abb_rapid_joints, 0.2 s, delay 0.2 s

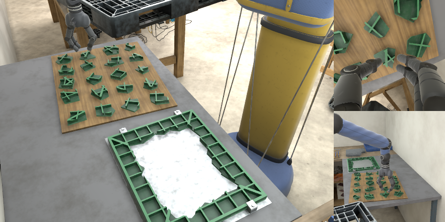R joints 88 83 -114 95 -65 -3 156, 556 -742 67, 0 0 -100, 59 -81 0, 38, tips 0 -31 177, 15 29 178, -15 30 178. Torso joints 875. Base. Camera 1216 430 754, -55 -52 -65, -68 73 0
MoveAbsJ [88.4,83.1,-113.6,95.2,-64.8,-2.7,155.6], vmax, fine, tool0;
g_MoveTo 37.7;
Set_thumb [0.0,-30.7,176.9];
Set_index [15.2,29.2,177.9];
Set_middle [-15.2,29.7,177.9];
Set_torso [875.2];
Set_base [0.0,0.0,0.0];

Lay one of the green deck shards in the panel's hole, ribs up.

MoveAbsJ [87.9,83.0,-113.7,95.0,-64.1,-3.0,155.6], vmax, fine, tool0;
g_MoveTo 37.6;
Set_index [15.2,28.9,178.3];
Set_middle [-15.2,28.9,178.3];
